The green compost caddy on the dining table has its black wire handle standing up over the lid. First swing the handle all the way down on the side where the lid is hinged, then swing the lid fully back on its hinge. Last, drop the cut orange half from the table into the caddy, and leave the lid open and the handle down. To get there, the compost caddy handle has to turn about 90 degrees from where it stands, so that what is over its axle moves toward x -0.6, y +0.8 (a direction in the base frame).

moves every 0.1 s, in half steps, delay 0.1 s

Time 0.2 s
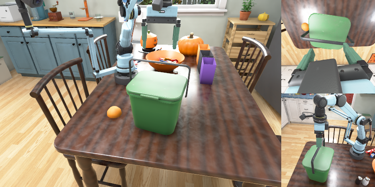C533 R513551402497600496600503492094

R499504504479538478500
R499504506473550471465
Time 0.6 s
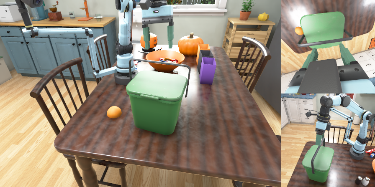C533 R513552403510597479591483463059

R501504504479566460500
R499504504483566459490
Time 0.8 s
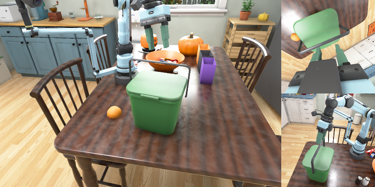C533 R513553403517593468578468447046

R497504505487566458500
R495506507490566457500
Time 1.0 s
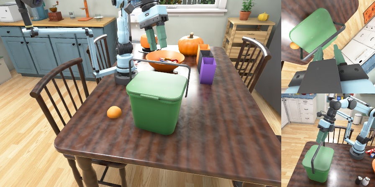C533 R513553404522589460560455433036

R494508510494566456500
R491510514496566456500
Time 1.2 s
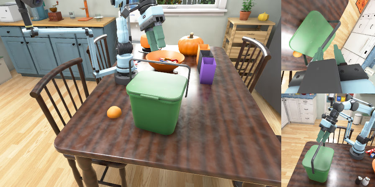C533 R512554404525584452536446424036

R491512514501566457500
R489514517503566456500
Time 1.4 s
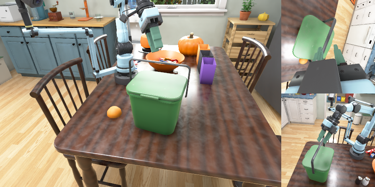C533 R511555406526580446511442419036

R490512512503560460500
R493508508503550469500
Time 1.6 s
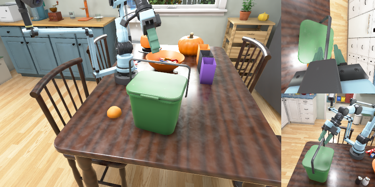C533 R510556407525577442486444419036

R497504503503532479500
hold
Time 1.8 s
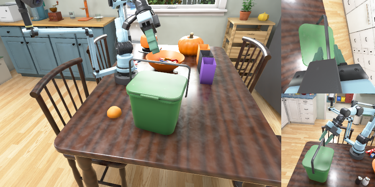C533 R510557408524576440471446421036

R500500500502504498500
hold
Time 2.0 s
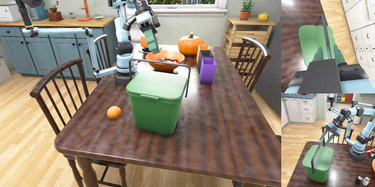C533 R510557408524576440469447421036

R500500500
R500506498500500500489
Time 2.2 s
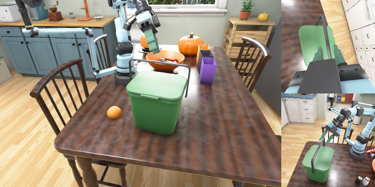C533 R510557408524576440469447421036

R498528484
R500546471500502500486
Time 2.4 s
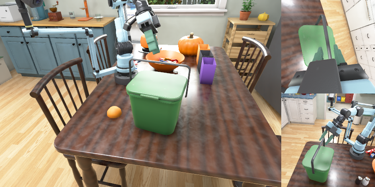C533 R510559407524576440469447421036

R499550469
R502540479
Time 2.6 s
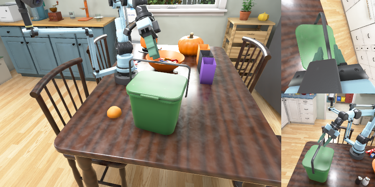C533 R510564403523576439468447421027

R507524505498500502500
R518512533495500503500
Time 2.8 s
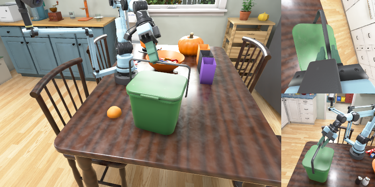C533 R510567403523576439468447421022

R528514563491500504500
R534526580489500505500
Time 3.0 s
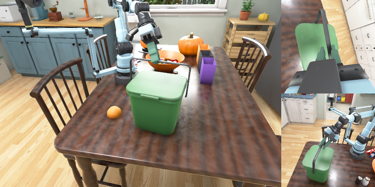C533 R513567408522575437469444423022

R536544590489500505500
R536560588489500505500
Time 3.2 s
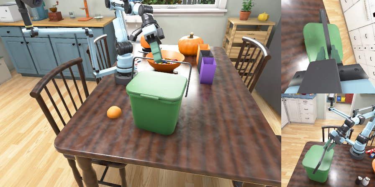C533 R516571417520572434470440426022

R531574577489500505500
R526582564489500505500
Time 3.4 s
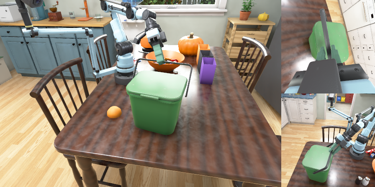C533 R519578425519570431471437428022

R518586545493500504500
R511586530495500503500
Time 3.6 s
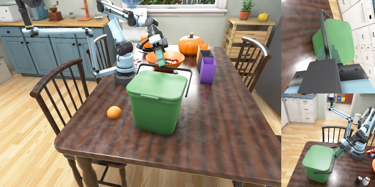C533 R521586429518567428472434431022

R505574515
R501558506
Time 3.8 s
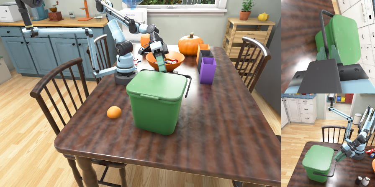C533 R522594431518566427472433432022

R500532500
R500512500
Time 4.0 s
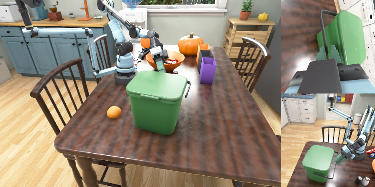C533 R522598431518567427472433431022

hold
hold
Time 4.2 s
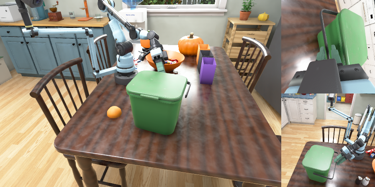C533 R522598431518567428472433431022

R502480518500498500506
R503460532503498497511
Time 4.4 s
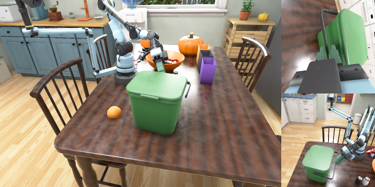C533 R522597432518567428472433431022

R505444523516500490500
R506436499533504482511
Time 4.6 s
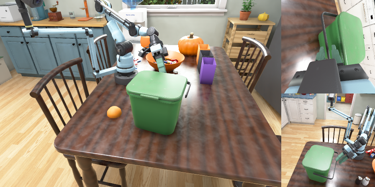C533 R522592435520569430471436429033

R504430464540514469500
R501430440540524460503
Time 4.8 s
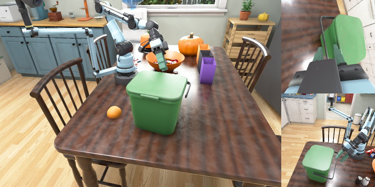C533 R523585433524576440464449422035

R499436422538530457500
R495444413538532457500
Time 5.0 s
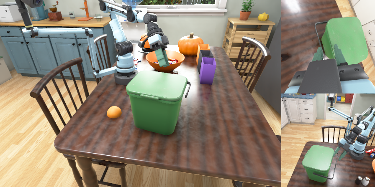C533 R523579426529580448450466420038

R491456406538532457500
R487462396538530459505
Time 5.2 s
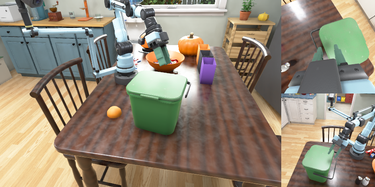C533 R522574417535582454438484423038

R482472389538522461500
R477482386538516461500
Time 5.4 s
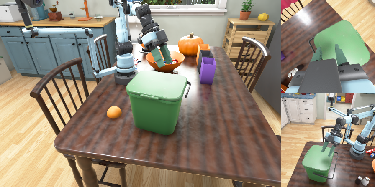C533 R520571407543582462431503428043

R471498388536508461500
R468508390535502464500
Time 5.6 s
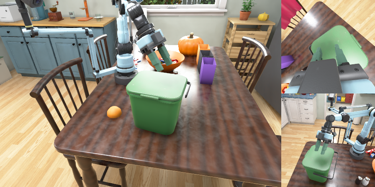C533 R518570396552580471430521432043

R464522403531494464500
R462532412529488465500
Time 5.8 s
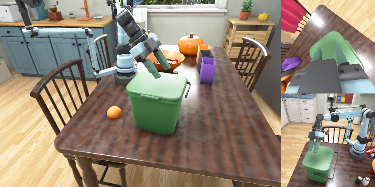C533 R515572386562576481434536434043

R462542429527484463500
R463548443522478462500
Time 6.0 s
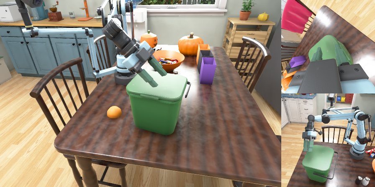C533 R511576378571570491443550435043

R465548461518476461500
R472540477514474462500
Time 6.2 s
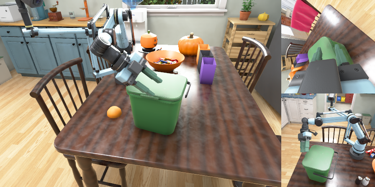C533 R507580374580560501455561434043

R484526493509476465500
R494514501503484477500
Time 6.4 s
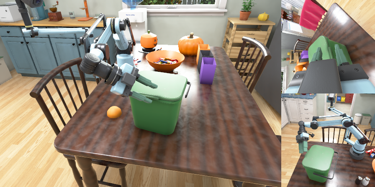C533 R505583373586550510468568434043

hold
hold
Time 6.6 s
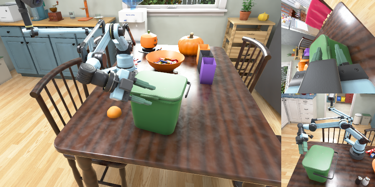C533 R505584374588546513474569433043

hold
R508508517502502502500
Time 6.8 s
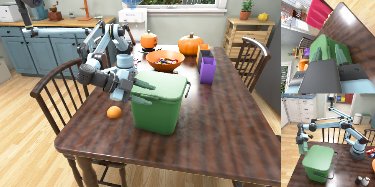C533 R505584374588546513474569433043

R514514534
R516512537
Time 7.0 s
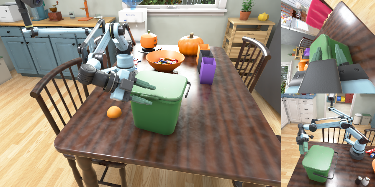C533 R506585376588546513473570434043

R510502526
R505484513500498502500
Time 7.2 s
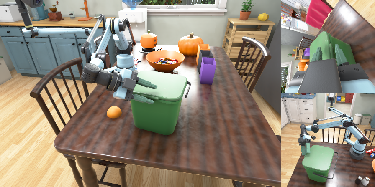C533 R508586379588546512473570434043

R503466505
R504438507501496504500
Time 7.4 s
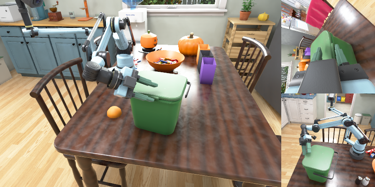C533 R508583380587547513473570434043

R507416515499494506500
R513398530485492516500
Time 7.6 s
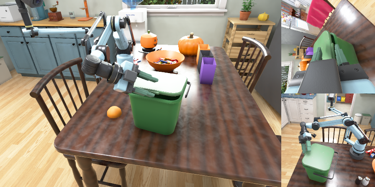C533 R508576381586548515473569433043

R518392545466492524494
R526394562454492531500
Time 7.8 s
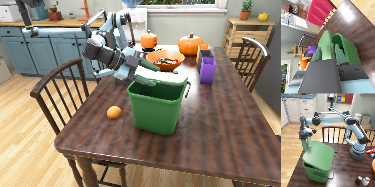C533 R510565385582556512470560426043

R530404571452494531488
R535416582452494533500
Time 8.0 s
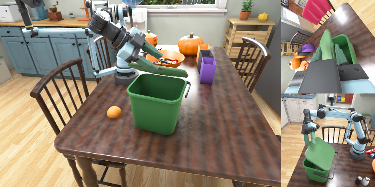C533 R513556392575566504466544417041

R536426590454496533485
R541440600454496533500
